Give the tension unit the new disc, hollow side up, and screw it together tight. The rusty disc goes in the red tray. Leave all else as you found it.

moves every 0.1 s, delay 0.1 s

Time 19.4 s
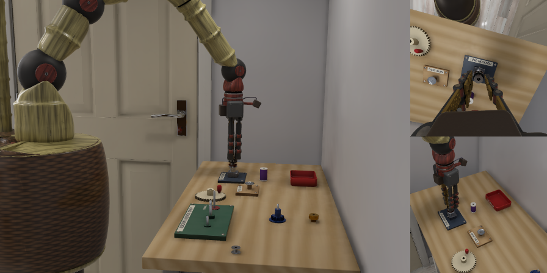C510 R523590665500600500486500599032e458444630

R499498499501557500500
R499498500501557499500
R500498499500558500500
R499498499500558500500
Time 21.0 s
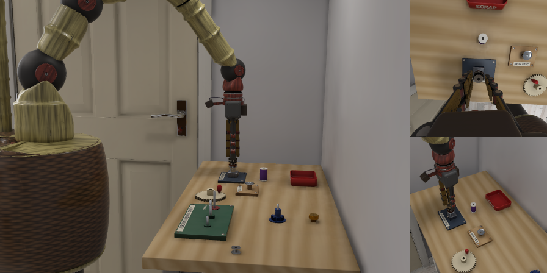C510 R523590665500600500485500401032e457444630

R499499500501557500500
R499498499501557500500
R499498499501557500500
R499498499501557500500
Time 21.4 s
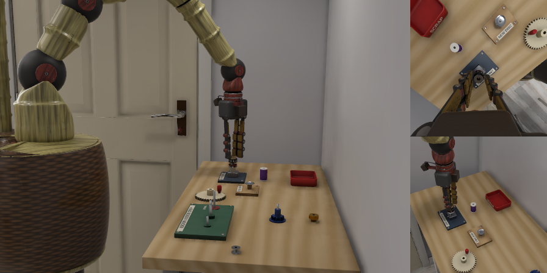C510 R523590665500600500423500436032e457444630

R500498499501558500481
R500498499501558500500
R499499500500554500500
R499499500500534500500
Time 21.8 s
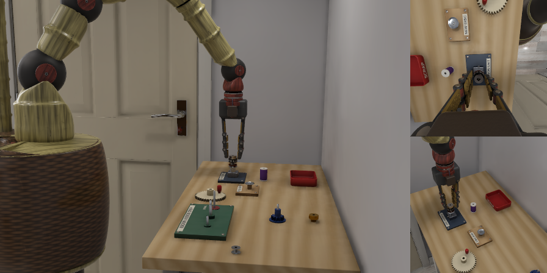C510 R523590665500600500401500514032e457444630

R499498500500513500500
R499498499
hold
hold
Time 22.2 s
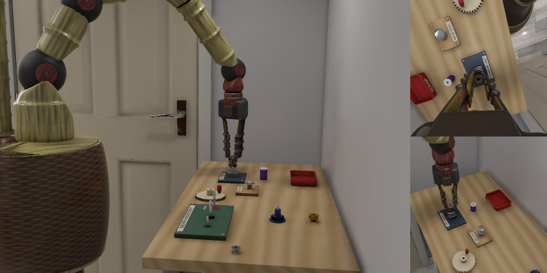C510 R523590665500600500410500543024e457445630

hold
R499498499500477500500
R499498499500454500500
R499498499500443500500
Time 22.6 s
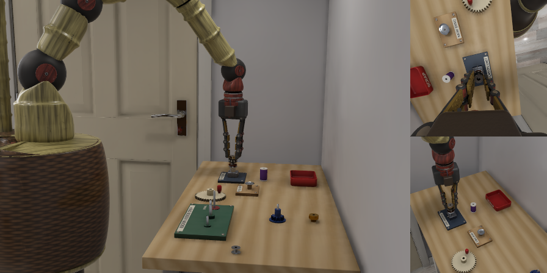C510 R523590665500600500405500533023e457444630

R500498499500443500500
R500498499499443500500
R500498499499442499500
R500498499500442499500
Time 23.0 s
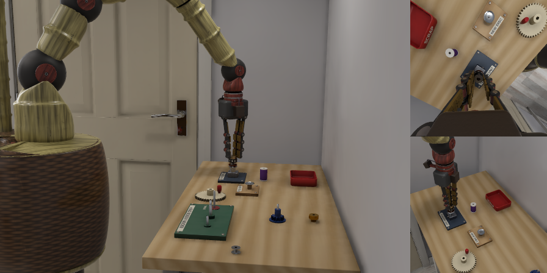C510 R523590665500600500417500444023e457445630

R500498499500443500500
R500498499499443500500
R500498499499442500500
R500498500499442500500
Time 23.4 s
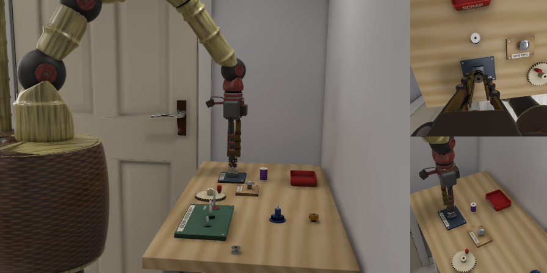C510 R523590665500600500476500403023e457445629

R499498500499443500500
R499498500499443499500
R499498500499442499500
R499498499499442500500
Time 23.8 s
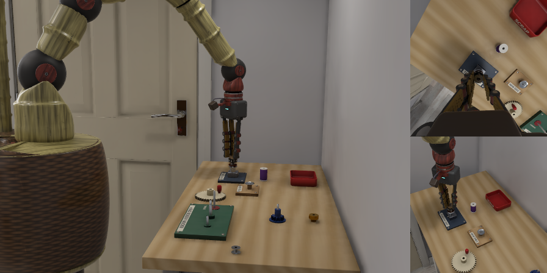C510 R523590665500600500564500423023e457445629

R499498499499443500500
R499498499500443499500
R499498500500442499500
R499498500499442499500
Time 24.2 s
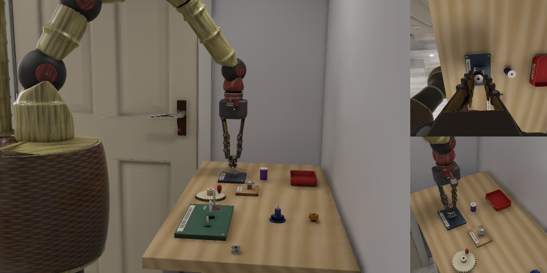C510 R523590665500600500599500485023e457445629

R499498500499443499500
R499498499499443499500
R499498499500443500500
R499498499500442500500
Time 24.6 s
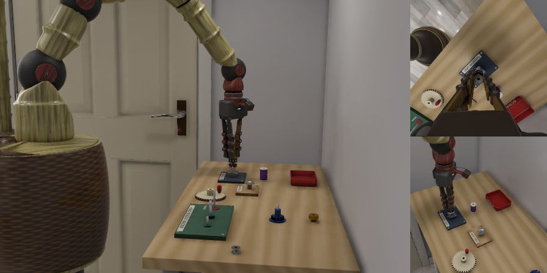C510 R523590665500600500578500563023e457445629

R499498499500442500510
R499498499499443499509
R499498499499447499500
R499498499500465500500
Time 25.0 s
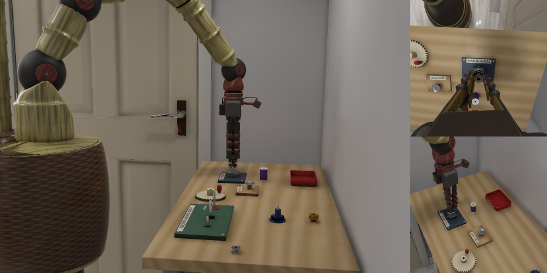C510 R523590665500600500506500600023e457445629

hold
hold
hold
hold
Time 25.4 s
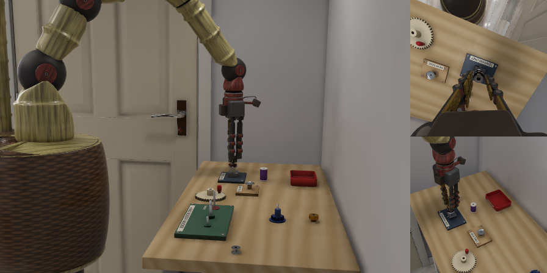C510 R523589665500600500475500597033e457445629

hold
hold
R499498499500523500500
R499498499500546500500
R499498499500557500500
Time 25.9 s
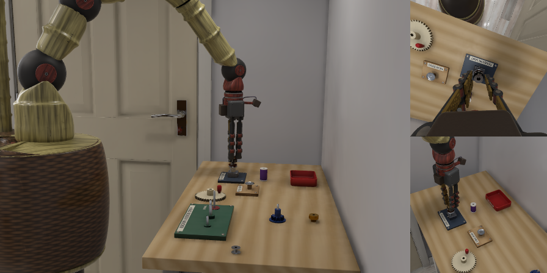C510 R523589665500600500487500599032e457445629

R499499499501557500500
R499499500501557500500
R499498499500557500500
R500498499500558500500
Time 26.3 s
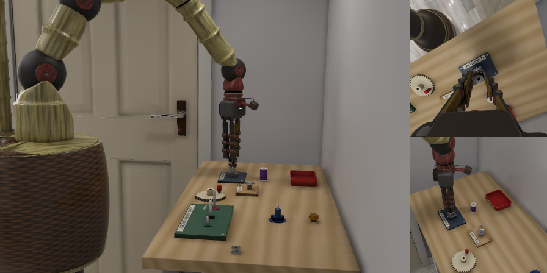C510 R523590665500600500564500577032e457445629

R500498499501558500500
R500498500501557500500
R499498500500557500500
R499499499500557500500
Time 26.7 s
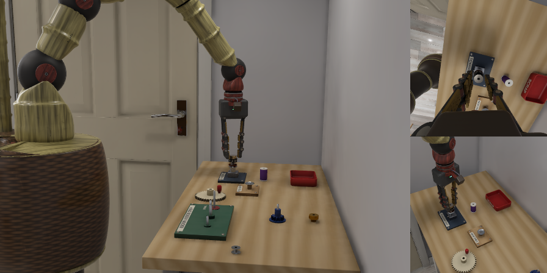C510 R523589665500600500600500505032e457445629

R499499499501557500500
R500498499501558500500
R499498499501558500500
R499498499500557500500
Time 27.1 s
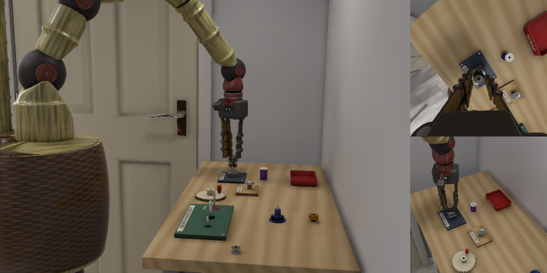C510 R523590665500600500571500429032e457445629

R499498499500557500500
R500498500501557500500
R499499499501557500500
R499498499501558500500
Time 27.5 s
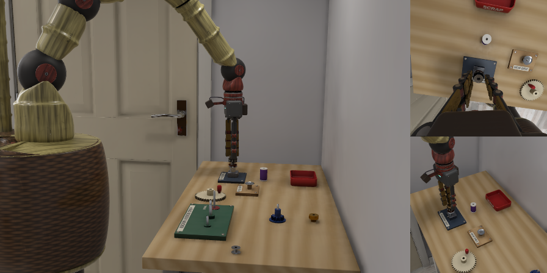C510 R523589665500600500496500400032e457445629

R499498499501558500500
R499498499501557500500
R499499499501557500500
R499498500501557500500
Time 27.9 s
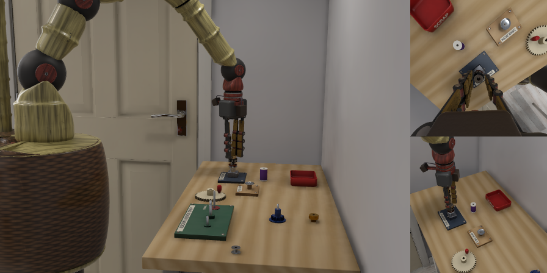C510 R523589665500600500423500436032e457445629

R499498500500557500481
R499498499500558500500
R499499499501554500500
R499499499501534500500
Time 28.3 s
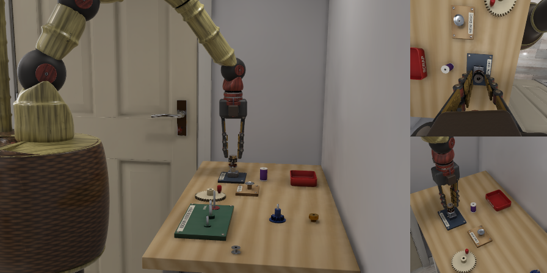C510 R523589665500600499401500514032e456445629

R500498499500513500500
hold
hold
hold
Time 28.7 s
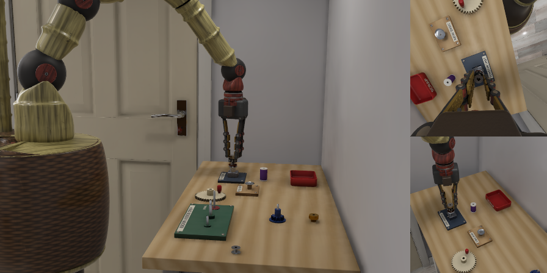C510 R523590665500600500410500543023e457445629

hold
R500498499500477500500
R500498499500454500500
R499498499500443500500
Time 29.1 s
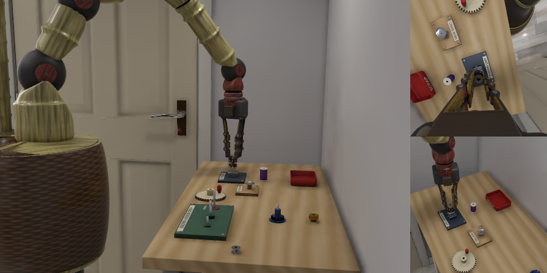C510 R523590665500600500409500541023e457445629

R499498499500442500500
R499498499500443500500
R499498499499443500500
R499498499499442499500
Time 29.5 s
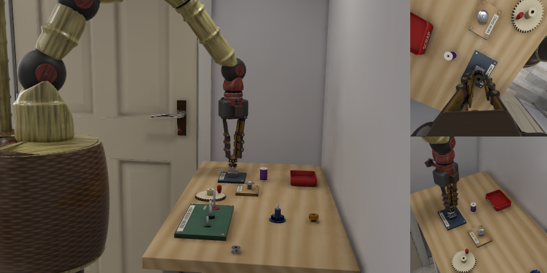C510 R523590665500600500412500453023e457445629

R499498499500442500500
R499498500500443500500
R499498500499443500500
R499498500499442500500
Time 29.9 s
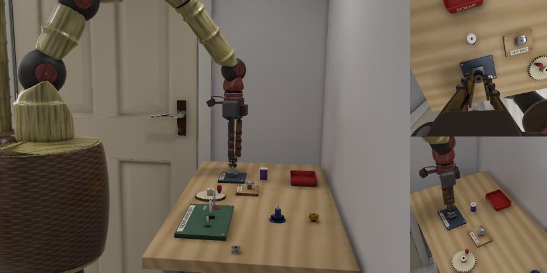C510 R523590665500600500476500403023e456445629

R499498499499442500500
R499498499499443500500
R499498499499443500500
R499498499499442499500
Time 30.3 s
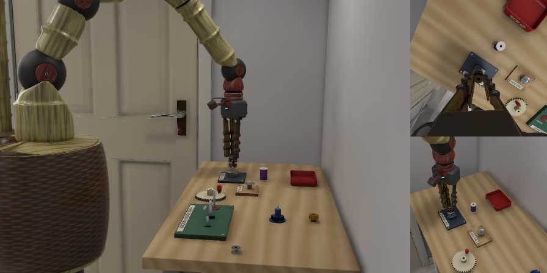C510 R523589665500600500555500417023e457445629

R499498499499442499500
R499498499499443499500
R499498499499443500500
R499498499499442500500
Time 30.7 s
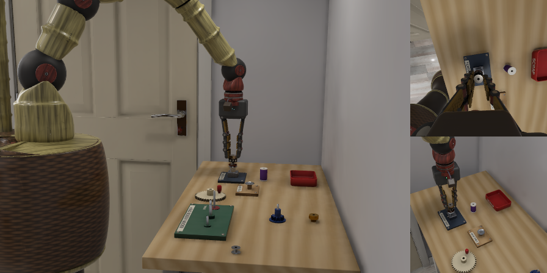C510 R523589665500600500597500475023e456445629

R499498499500442499500
R499498499500443499500
R499498499499443499500
R499498499499443499500
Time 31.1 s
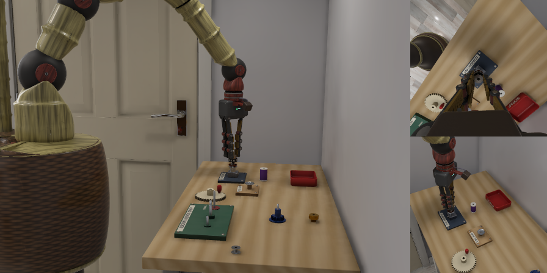C510 R523589665500600500578500563023e456445629

R499498499499442500510
R499498499500442500509
R499498499500446500500
R499498499499466499500
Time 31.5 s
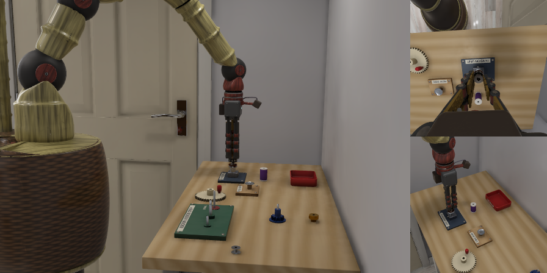C510 R523589665500600500505500600024e456445629

R499498499499487500500
R499499500500498500500
R500499499
hold
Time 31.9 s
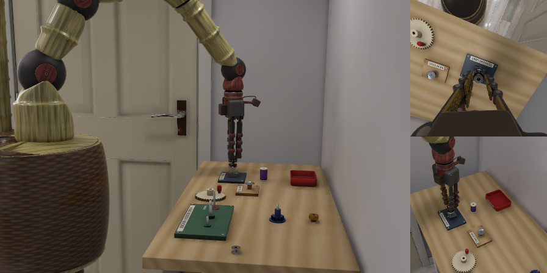C510 R523589665500600500475500597032e456445629

hold
hold
R499498500500523500500
R499498500500546500500
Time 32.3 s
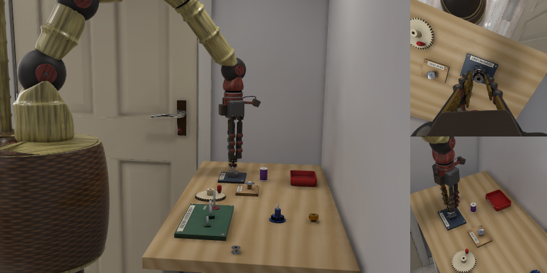C510 R523589665500600500478500598032e456445629

R499498499501557500500
R499499499501557500500
R499498499501558500500
R499498499500558500500
